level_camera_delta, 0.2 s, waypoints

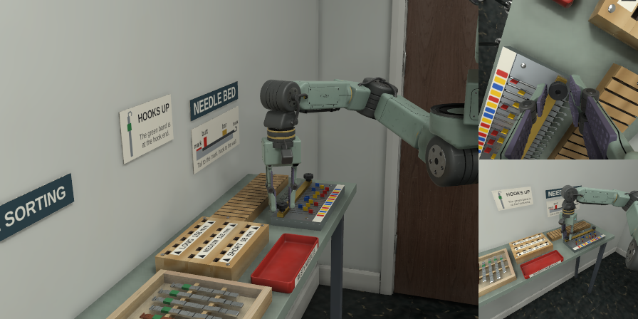R 85 464 1246, 0 100 0, -100 0 -9, 31. Base. Camera 523, -1 28 96, 100 3 0

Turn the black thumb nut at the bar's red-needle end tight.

R500500500500439500500 B500500500
